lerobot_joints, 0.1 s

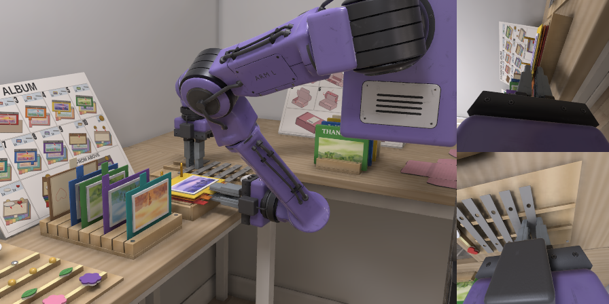R joints 86 40 68 73 -64 -78 -29, 578 -266 -4, -1 0 -100, 99 -10 -1, 17. L joints 76 -12 31 99 -128 -146 -67, 413 -29 15, 98 -18 0, 0 0 -100, 12. Torso joints 806. Base. Camera -8 974 400, 35 -90 -26, -93 -37 1
{"right_j1.pos": 85.7, "right_j2.pos": 39.6, "right_j3.pos": 68.0, "right_j4.pos": 73.5, "right_j5.pos": -64.0, "right_j6.pos": -77.5, "right_j7.pos": -28.7, "right_grip.pos": 18, "left_j1.pos": 75.9, "left_j2.pos": -11.9, "left_j3.pos": 31.1, "left_j4.pos": 99.2, "left_j5.pos": -127.7, "left_j6.pos": -146.1, "left_j7.pos": -67.0, "left_grip.pos": 12, "t1.pos": 806.5, "forward.pos": 0.0, "left.pos": 0.0, "turn_left.pos": 0.0}

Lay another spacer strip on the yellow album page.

{"right_j1.pos": 85.9, "right_j2.pos": 39.7, "right_j3.pos": 68.0, "right_j4.pos": 73.7, "right_j5.pos": -63.9, "right_j6.pos": -77.7, "right_j7.pos": -28.5, "right_grip.pos": 0, "left_j1.pos": 74.4, "left_j2.pos": -10.8, "left_j3.pos": 32.0, "left_j4.pos": 100.2, "left_j5.pos": -127.2, "left_j6.pos": -149.4, "left_j7.pos": -66.0, "left_grip.pos": 12, "t1.pos": 806.4, "forward.pos": 0.0, "left.pos": 0.0, "turn_left.pos": 0.0}
